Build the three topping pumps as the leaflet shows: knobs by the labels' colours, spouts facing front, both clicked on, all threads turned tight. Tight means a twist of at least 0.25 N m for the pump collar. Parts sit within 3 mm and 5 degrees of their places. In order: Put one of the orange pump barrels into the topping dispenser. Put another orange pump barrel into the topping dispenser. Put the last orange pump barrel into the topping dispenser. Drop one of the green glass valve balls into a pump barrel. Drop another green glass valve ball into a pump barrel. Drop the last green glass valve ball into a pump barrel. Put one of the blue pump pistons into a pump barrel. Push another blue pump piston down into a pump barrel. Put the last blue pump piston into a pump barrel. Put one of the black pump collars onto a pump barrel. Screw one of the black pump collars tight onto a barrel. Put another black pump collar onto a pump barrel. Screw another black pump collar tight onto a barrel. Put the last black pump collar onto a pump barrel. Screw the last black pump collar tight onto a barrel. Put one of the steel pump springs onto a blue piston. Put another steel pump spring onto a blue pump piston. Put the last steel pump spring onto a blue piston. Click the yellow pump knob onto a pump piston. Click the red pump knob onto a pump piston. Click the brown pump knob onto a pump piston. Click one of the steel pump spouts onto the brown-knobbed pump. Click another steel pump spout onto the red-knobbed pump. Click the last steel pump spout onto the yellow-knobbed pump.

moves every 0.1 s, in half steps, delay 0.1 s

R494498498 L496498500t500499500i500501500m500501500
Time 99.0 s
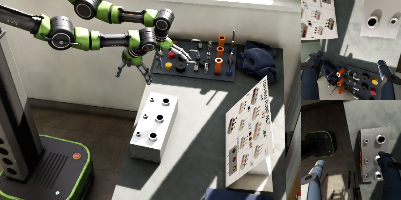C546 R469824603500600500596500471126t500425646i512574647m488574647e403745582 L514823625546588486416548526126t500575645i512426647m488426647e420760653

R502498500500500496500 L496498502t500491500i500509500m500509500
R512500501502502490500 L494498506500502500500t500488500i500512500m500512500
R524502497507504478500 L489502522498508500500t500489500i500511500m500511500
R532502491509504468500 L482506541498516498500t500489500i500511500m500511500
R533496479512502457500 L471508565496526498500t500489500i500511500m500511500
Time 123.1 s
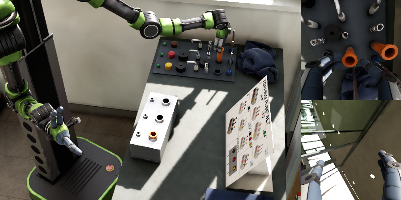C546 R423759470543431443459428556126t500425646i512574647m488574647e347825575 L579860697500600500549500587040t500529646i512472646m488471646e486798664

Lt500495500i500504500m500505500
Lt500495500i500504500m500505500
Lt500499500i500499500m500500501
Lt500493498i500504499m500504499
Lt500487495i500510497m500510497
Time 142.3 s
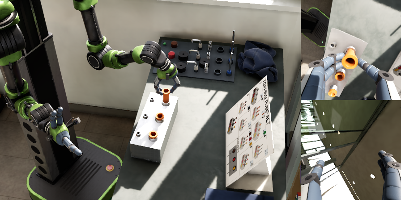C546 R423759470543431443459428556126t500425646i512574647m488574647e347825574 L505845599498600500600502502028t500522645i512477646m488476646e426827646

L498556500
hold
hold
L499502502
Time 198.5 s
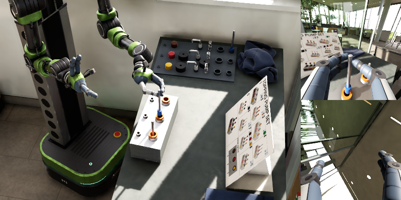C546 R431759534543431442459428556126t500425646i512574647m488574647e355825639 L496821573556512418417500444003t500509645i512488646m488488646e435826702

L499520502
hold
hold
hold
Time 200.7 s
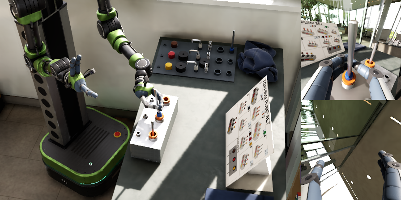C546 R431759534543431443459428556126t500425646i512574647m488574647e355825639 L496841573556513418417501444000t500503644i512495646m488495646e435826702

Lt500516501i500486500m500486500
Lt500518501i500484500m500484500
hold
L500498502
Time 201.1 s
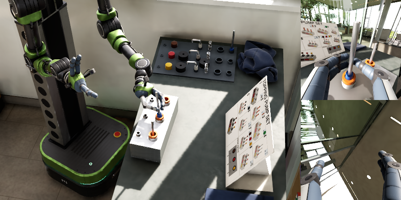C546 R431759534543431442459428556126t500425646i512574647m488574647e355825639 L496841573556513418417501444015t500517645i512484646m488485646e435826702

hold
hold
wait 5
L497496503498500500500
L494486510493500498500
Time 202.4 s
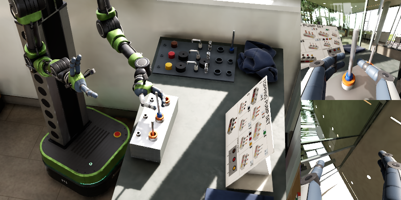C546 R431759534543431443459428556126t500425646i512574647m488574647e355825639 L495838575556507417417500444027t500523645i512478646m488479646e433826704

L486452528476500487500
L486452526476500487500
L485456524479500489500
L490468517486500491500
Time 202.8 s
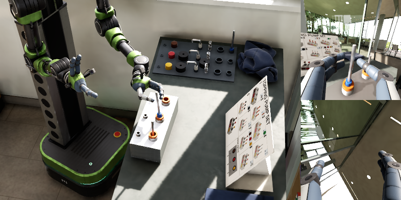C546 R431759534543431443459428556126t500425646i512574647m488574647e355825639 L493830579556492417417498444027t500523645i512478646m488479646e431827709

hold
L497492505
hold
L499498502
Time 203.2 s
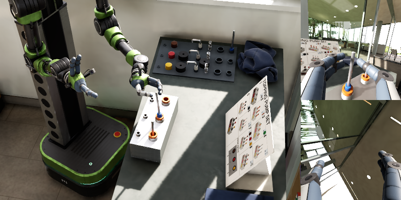C546 R431759534543431443459428556126t500425646i512574647m488574647e355825639 L492826581556486418417498444027t500523645i512478646m488479646e430827710

hold
L498498500t500496500i500503500m500503500
L500498492509500502500t500495500i500504500m500504500
L504498483516500506500i500504500m500504500
L507498478520500507500t500495500i500504500m500504500
L507498480520500507500t500495500i500504500m500504500
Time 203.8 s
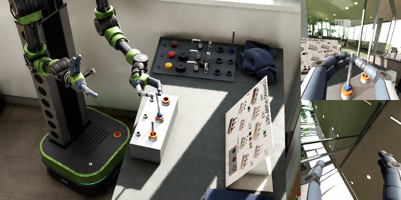C546 R431759534543431443459428556126t500425646i512574647m488574647e355825639 L492826579556491417417499444019t500518645i512482646m488482646e431827709

Lt500495500i500504500m500504500
L503498495t500495500i500504500m500504500
L500498500504500501500t500495500i500504500m500504500
Lt500495500i500504500m500504500
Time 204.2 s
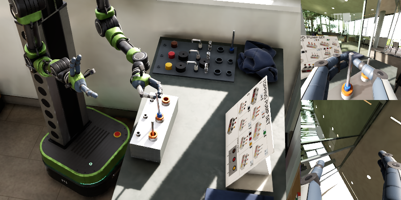C546 R431759534543431442459428556126t500425646i512574647m488574647e355825639 L493827577556499417417501444009t500512645i512486646m488487646e432827707

Lt500501500i500504500m500499500
Lt500495498i500503499m500503499
Lt500490495i500506497m500507497
Lt500485493i500509496m500511496
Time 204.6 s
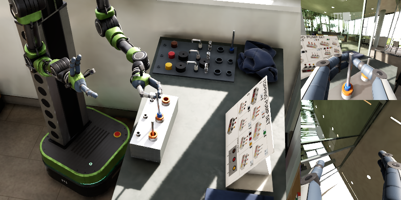C546 R431759534543431442459428556126t500425646i512574647m488574647e355825639 L493827577556499417417502444006t500511646i512488647m488487647e432827707

Li500510496
hold
L500498502t500485493i500512495m500512495
L503498497505500505500t500481490i500516493m500516493
L510498489511500510500
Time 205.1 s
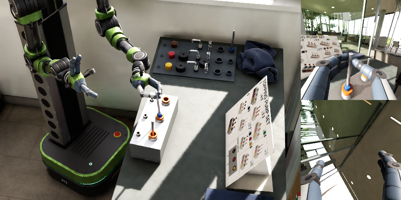C546 R431759534543431443459428556126t500425646i512574647m488574647e355825639 L493827577556500417417502444004t500509645i512488646m488488646e432827707

L513498485513500513500t500481490m500517493
L515502484516500515500i500517492
L512518489
L507538494508498506500
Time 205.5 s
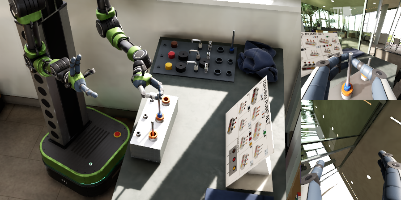C546 R431759534543431443459428556126t500425646i512574647m488574647e355825639 L495826575555508417417500444004t500509644i512488646m488488646e433826704

L502560500
L499578502
L499580502
L499576502
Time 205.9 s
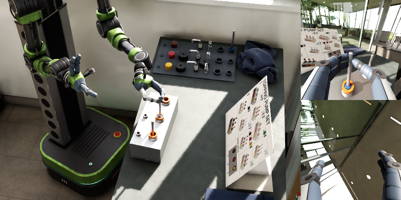C546 R430759535543430443458428556126t500425646i512574647m488574647e355825639 L496831574556511418417500444003t500509644i512488646m488488646e434826703

L498558500
hold
hold
hold
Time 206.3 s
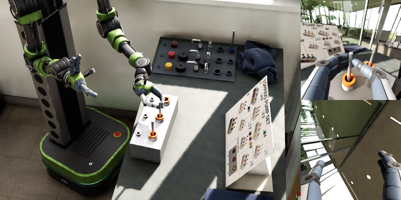C546 R431759535543431443459428556126t500425646i512574647m488574647e355825639 L496839574556511418417500444003t500509644i512488646m488488646e434826703

hold
hold
L499506502t500490496i500509497m500509497
L499500502t500499500i500501500m500501500
L499498502t500501500i500499500m500499500
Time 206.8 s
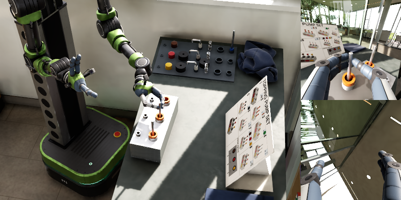C546 R431759535543431443459428556126t500425646i512574647m488574647e355825639 L496839574556511418417500444004t500510645i512488646m488488646e434826703

Lt500502500i500497500m500497500
Lt500503499i500496499m500496499
L499492502t500509500i500492500m500492500
L499468502t500516500i500488500m500488500
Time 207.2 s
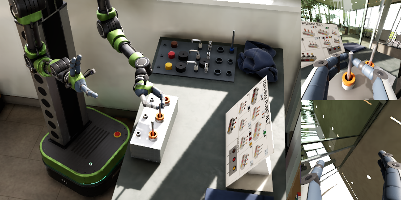C546 R431759534543431442459428556126t500425646i512574647m488574647e355825639 L496840574556512418417500444011t500513645i512484646m488485646e434826703

L502446508
L521434536500496500500
L543438568500490500500m500497500
L565456600500484500500
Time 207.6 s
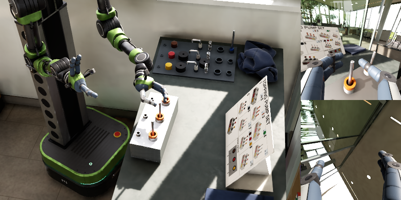C546 R431759534543431443459428556126t500425646i512574647m488574647e355825639 L497832576557512418418500443036t500528645i512474646m488474646e434826704

L577472615500480500500t500500501
L583484624500476500500
L584490626500474500500
L584492628500474500500
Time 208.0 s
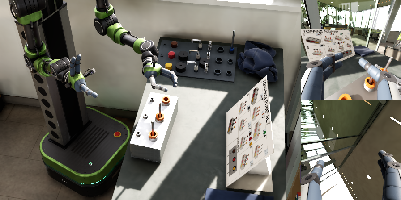C546 R431759534543431443459428556126t500425646i512574647m488574647e355825639 L510827594565513425424500435038t500528646i512473646m488473646e430827711

L584494626500472500500
L586494626500472498500
L584494626500472498500
L584496626500472498500
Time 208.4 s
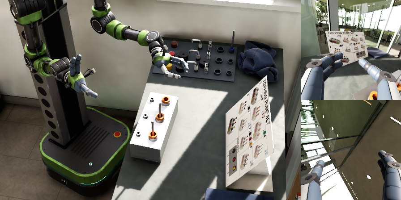C546 R431759534543431443459428556126t500425646i512574647m488574647e355825639 L524826614575513435434500424038t500528646i512473646m488473646e426827716

L584496628500470500500
L586500626500470500500
L586502626500470500500
L586504626500470500500
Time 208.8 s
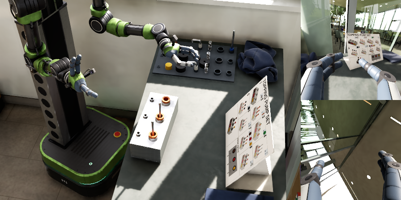C546 R431759534543431443459428556126t500425646i512574647m488574647e355825639 L538826634584512447447500415037t500528646i512473646m488473646e424827717

L584506626500470500500
L584508626500472500500
L584510626500472500500
L586512626500472500500
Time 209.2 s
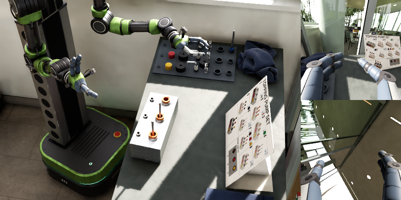C546 R431759534543431443459428556126t500425646i512574647m488574647e355825639 L552827654591512461460500408037t500528646i512473646m488473646e425827716

L586512626500472500500
L586516626500472500500
L584516626500474500500
L584518626500474500500
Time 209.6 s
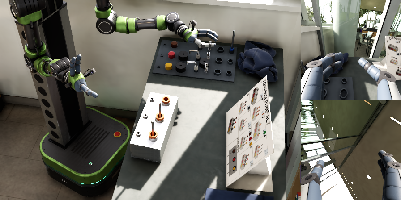C546 R431759535543431443459428556126t500425646i512574647m488574647e355825639 L567830674596512474474500403037t500528646i512473646m488473646e431827715

L584518626500476500500
L585520624500476500500
L585520624500478500500
L585520624500478500500
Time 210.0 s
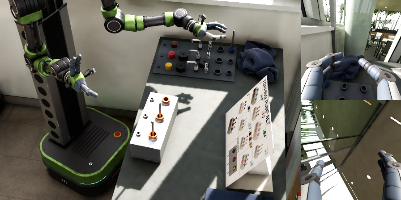C546 R431759535543431443459428556126t500425646i512574647m488574647e355825639 L581833694598512487487500401037t500528646i512473646m488473646e440826716

L580522621500480500500
L568526603500484500500
L550530579500488500500
L530524548500492500500
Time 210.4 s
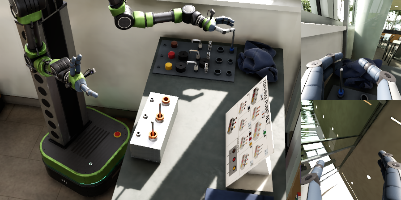C546 R431759535543431443459428556126t500425646i512574647m488574647e355825639 L595838714599512497497500400037t500528646i512473646m488473646e455823720

hold
hold
hold
hold
hold
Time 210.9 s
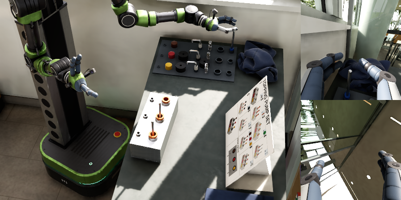C546 R431759535543431443459428556126t500425646i512574647m488574647e355825639 L597840717599512499499500400037t500528646i512473646m488473646e457822720

hold
L498498499
L495496497
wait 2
L498498499
hold
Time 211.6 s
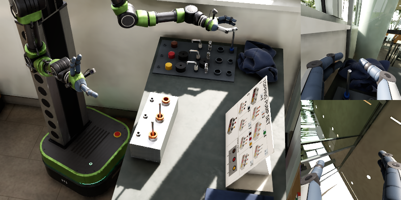C546 R431759535543431443459428556126t500425646i512574647m488574647e355825639 L596840716599512499499500400037t500528646i512473646m488473646e457822720

hold
L498514500t500494500i500505500m500505500
L498532500
L498546500t500494500i500505500
L498552500t500494500i500505500m500505500
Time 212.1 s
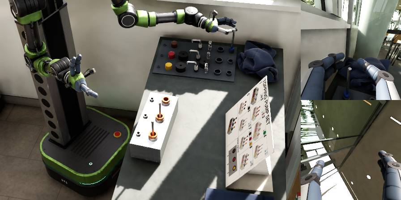C546 R431759535543431443459428556126t500425646i512574647m488574647e355825639 L596844716599512499499500400028t500522646i512478646m488477646e457822720

L498552500t500494500i500505500m500505500
L498548500t500494500i500505500m500505500
L498532500t500494500i500505500m500505500
Lt500494500i500505500m500505500
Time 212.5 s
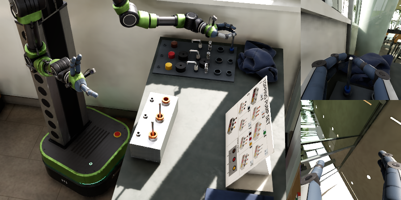C546 R431759535543431443459428556126t500425646i512574647m488574647e355825639 L597851717599512499499500400016t500516646i512483646m488482646e459821721

L498506499t500494500i500505500m500505500
Lt500494500i500505500m500505500
Lt500499500i500505500m500505500
L498498500t500496498i500502499m500502499
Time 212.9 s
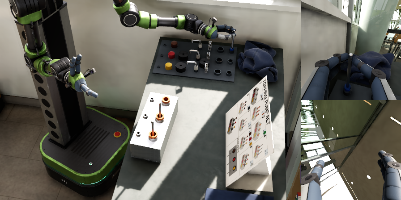C546 R431759535543431443459428556126t500425646i512574647m488574647e355825639 L597852716599512499499500400007t500511647i512487647m488487647e460821721

Lt500491495i500506497m500505497
Lt500485493i500509496m500509496
Lt500485493i500510496m500510496
Lt500487494
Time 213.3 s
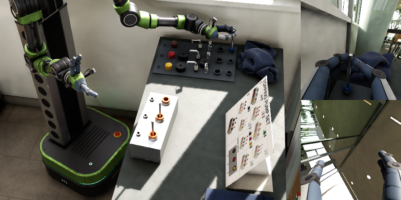C546 R431759535543431443459428556126t500425646i512574647m488574647e355825639 L597852716599512499499500400004t500509645i512488646m488487646e460821721

L498496500
L498486500
L495472497
L487450487
L475434471500504500500
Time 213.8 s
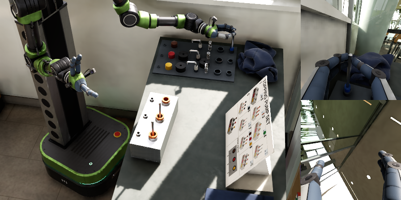C546 R431759535543431443459428556126t500425646i512574647m488574647e355825639 L597850716599512499499500400004t500509645i512488646m488487646e459821721

L452430444500508500500
L433434419500512500500
L419444400500514500500
L410450392501516498500
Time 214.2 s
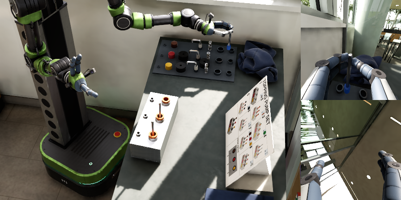C546 R431759535543431443459428556126t500425646i512574647m488574647e355825639 L589840707599513495495500400004t500509645i512488646m488487646e451824718

L407456388500518498500
L407458388500518498500
L407458389500520498500
L407458389500520498500
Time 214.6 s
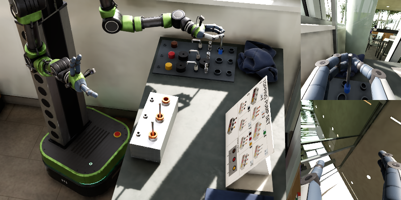C546 R431759535543431443459428556126t500425646i512574647m488574647e355825639 L575834689598513486486500401004t500509645i512488646m488487646e438826715

L407460388500522500500
L407462388500524500500
L408466390500524500500
L407468388500524498500
